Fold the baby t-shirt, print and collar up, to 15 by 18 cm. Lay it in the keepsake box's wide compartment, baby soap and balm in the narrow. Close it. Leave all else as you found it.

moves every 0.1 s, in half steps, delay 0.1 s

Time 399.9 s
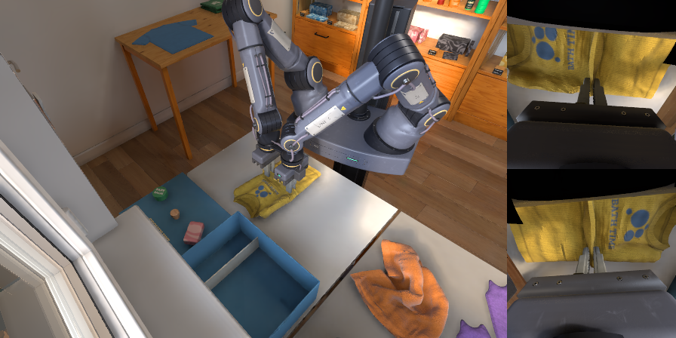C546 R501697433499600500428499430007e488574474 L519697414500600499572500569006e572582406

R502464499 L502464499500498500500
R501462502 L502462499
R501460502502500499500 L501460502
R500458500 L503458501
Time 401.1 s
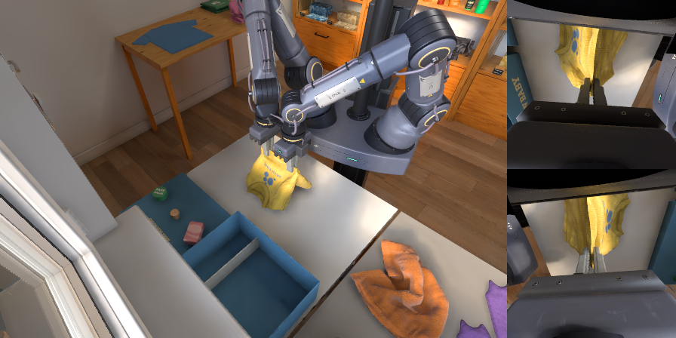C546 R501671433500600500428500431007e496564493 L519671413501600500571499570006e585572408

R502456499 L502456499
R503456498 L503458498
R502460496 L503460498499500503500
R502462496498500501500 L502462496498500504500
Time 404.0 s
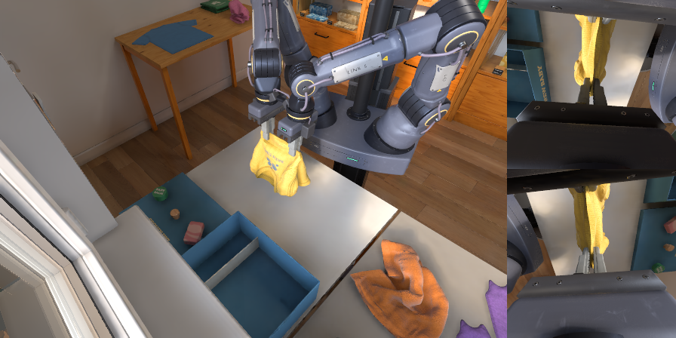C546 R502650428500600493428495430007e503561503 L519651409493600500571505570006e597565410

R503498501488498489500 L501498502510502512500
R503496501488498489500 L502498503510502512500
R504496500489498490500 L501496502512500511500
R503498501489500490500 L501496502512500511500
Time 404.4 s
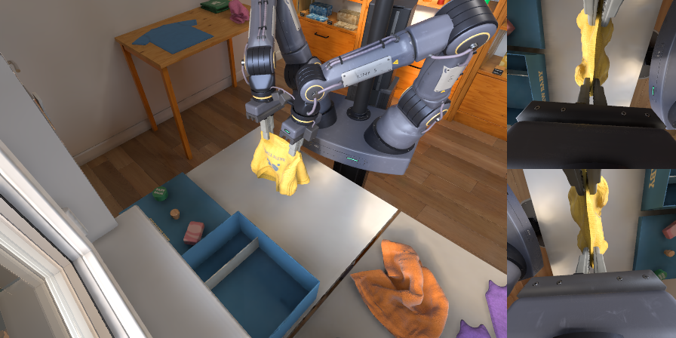C546 R502650428508599485429495430007e505560507 L519651409485599507572506570006e601565408

R503498501489500490500 L499496503509502511500
R502498499490500492500 L500498504508502509500
R502496499492498495500 L501498502506500506500
L503498501503500505500
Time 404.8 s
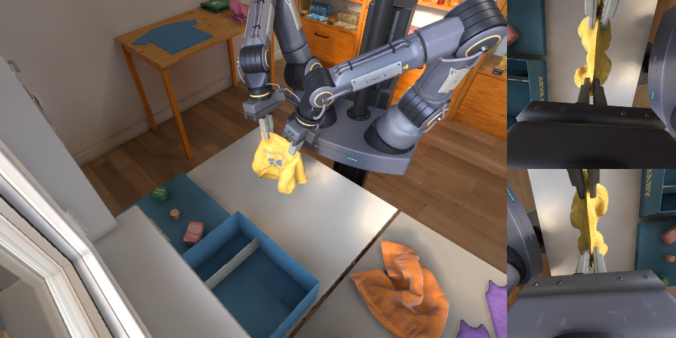C546 R502650428514597478428495430007e506560510 L519650410478597514572506570006e605566405

R501498502499500498500
hold
hold
hold
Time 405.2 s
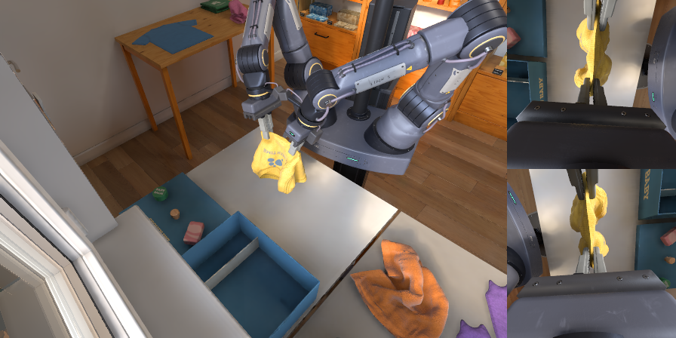C546 R502650427516596477429495430007e507560510 L519650410476596516572506570006e606566405

hold
R507498496498500504500 L506498494498500501500
R511498488496500505500 L509498487495500503500
R514498484494500506500 L512498482493500504500
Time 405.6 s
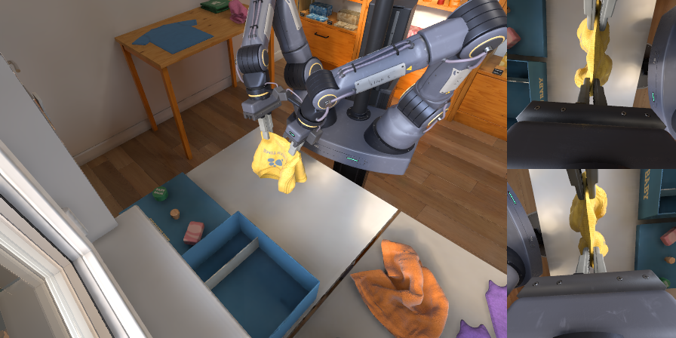C546 R502650427515596476428494430007e507560510 L519650409476596516572506570006e606566405

R514500481493500507500 L514500481492500505500
R513500480494500509500 L515500479493498507500
R515498479494500509500 L515498479493498507500
R514498477492500510500 L515498476491500508500
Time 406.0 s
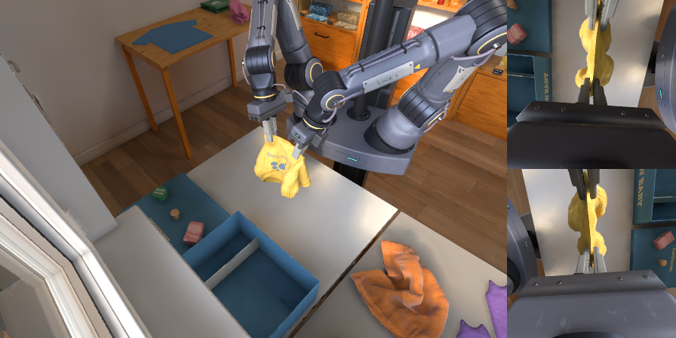C546 R505650423510596472429488431007e506560509 L521650405472596511571513569006e610565406

R515498476490500511500 L514498474489500509500
R516498473490500511500 L514500474489500509500
R516498473490500511500 L516498473489500509500
R516498473489500512500 L515498471488500510500
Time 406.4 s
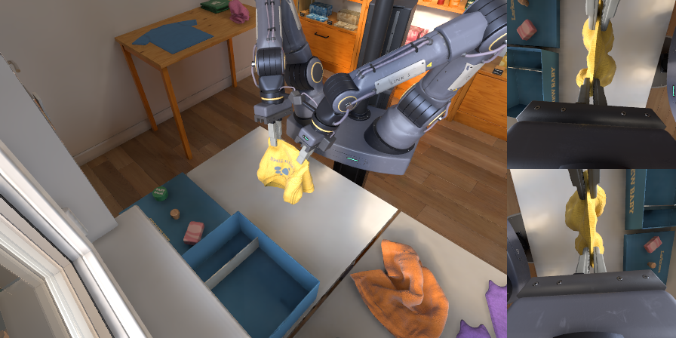C546 R507650418503594467430479432007e505560507 L524650400467594504570521568006e615563407

R514498474490500514500 L513498472488500510500
R513500475490502514500 L513498472488498510500
R510500475490502514500 L513498472488498510500
R510498475488500515500 L510498475486500511500
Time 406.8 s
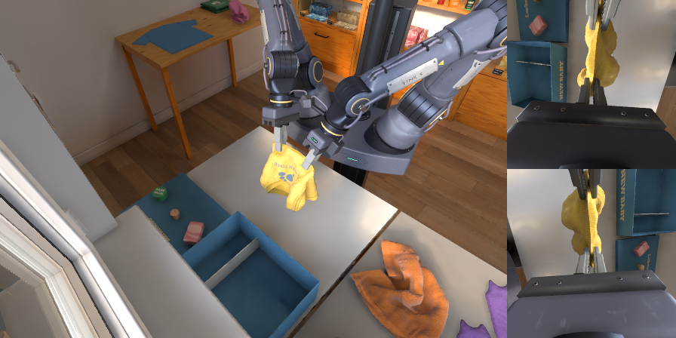C546 R510650411494591460432467434007e504560503 L527650393459591495567533566006e621562409

R508498476488500515500 L510500475486500511500
R506500477487500513500 L508500476486500511500
R506502477487500513500 L506500477487500513500
R506504477485500514500 L505502475485500514500
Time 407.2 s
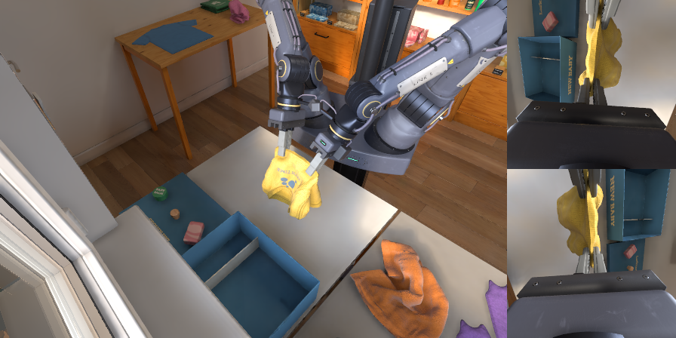C546 R512650406486587453436456437007e504560500 L529650388453587488565543563006e623561411

R505506475485500514500 L507506474485500514500
R504508476485500514500 L504510476485500514500
R502510477485500514500 L503512479485500514500
R501512483487500513500 L501512483487500513500
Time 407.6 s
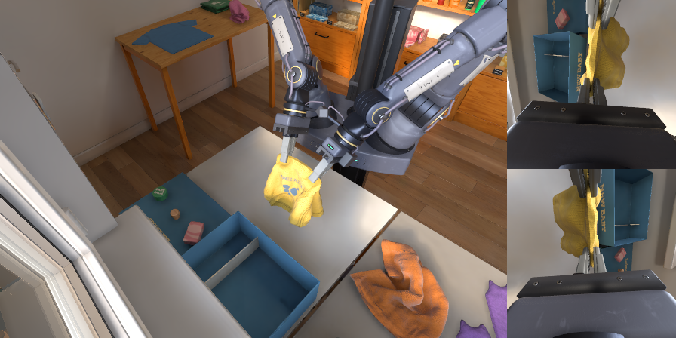C546 R513652401478580445441444442007e505560494 L529652383445581479560556558006e625561412

R499516487487500513500 L500516486487500513500
R497522492487500513500 L499522491489500512500
R497526495489500512500 L497530499490500511500
R497532499491500508500 L498534501494500509500
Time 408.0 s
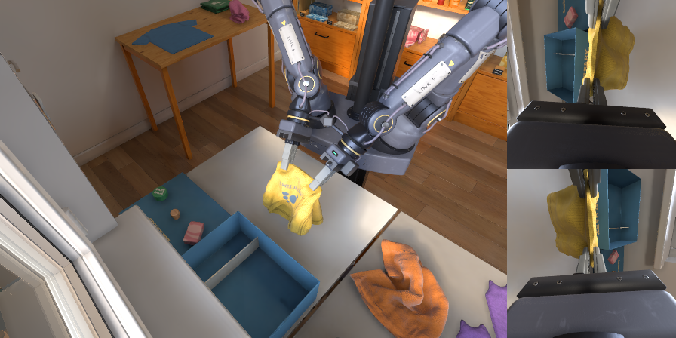C546 R512656398471573438446434447006e505561487 L529656379437573473554566552006e619559416

R497546499493500507500 L499544498493500507500e404500543
R502550503 L506548498493498504500
R511550510502500499500 L512548504499498498500
R519544519504500495500 L520544516504498495500
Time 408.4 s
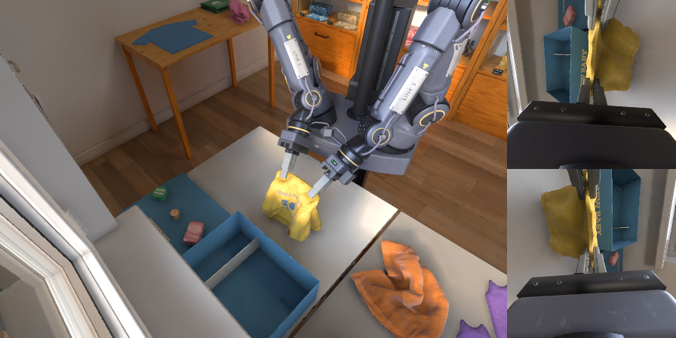C546 R512665397467569435450429451006e504564476 L529665379434569470551570549006e601559424

R525542524506500494500 L526542522506500494500
R527542528506500494500 L529542527506500494500
R527538528506500494500 L527538528506500494500
R526536526506500494500 L527538528507500493500
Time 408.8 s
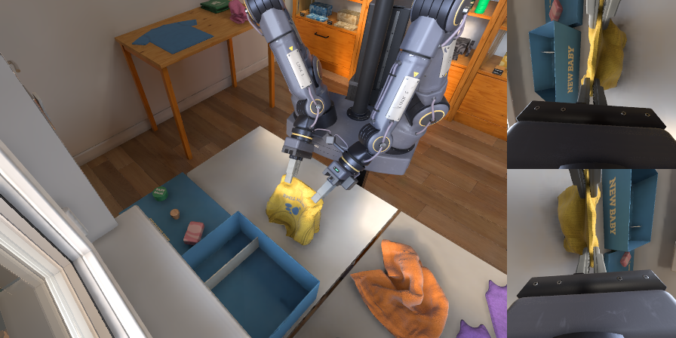C546 R516674401470572438447433448006e502567469 L533674383437572472553567552006e594561424

R525534524507500493500 L526536526508500490500
R525534524511500491500 L524534523508500490500
R522534524513502491500 L524532523509500487500
R521530522512502492500 L523530521510498489500
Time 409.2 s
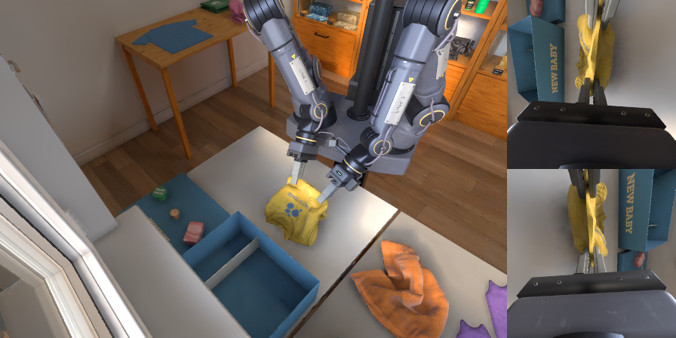C546 R522682406474577442443439444006e502570463 L539682388442578476557560555006e590563423

R520528520509500492500 L520528520508498490500
R519526521509500492500 L520526520508500490500
R519524521509502492500 L520524520508500490500
R518520517509502492500 L518520517506498491500
